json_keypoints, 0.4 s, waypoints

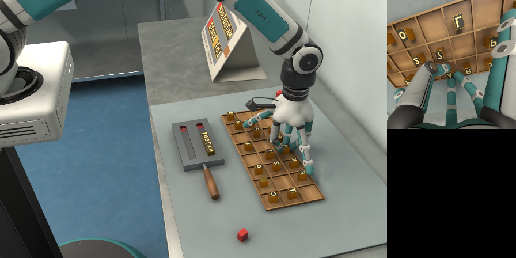R 680 -47 36, -4 -2 -100, 91 41 -4, 15, tips 0 -17 147, 112 -36 130, 8 11 147, -10 14 147, -112 -37 130. Base. Camera 345 -717 656, 11 78 -61, 98 -17 -4
{"arm": {"points": [684.9, -44.7, 156.3, 664.3, -54.1, 37.2, 696.5, -39.7, 35.7], "thumb": [0.0, -16.5, 146.8], "index": [111.8, -36.2, 130.0], "middle": [8.2, 11.1, 146.6], "ring": [-9.7, 13.6, 147.3], "little": [-112.0, -36.6, 129.9]}, "base": [0.0, 0.0, 0.000]}

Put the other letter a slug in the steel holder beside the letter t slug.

{"arm": {"points": [680.3, -42.3, 190.5, 660.7, -51.3, 71.3, 691.0, -37.7, 69.9], "thumb": [0.0, -15.4, 145.9], "index": [108.8, -35.2, 133.0], "middle": [7.8, 11.2, 146.0], "ring": [-8.2, 11.6, 146.8], "little": [-110.0, -35.6, 130.9]}, "base": [-0.1, 0.1, 0.000]}
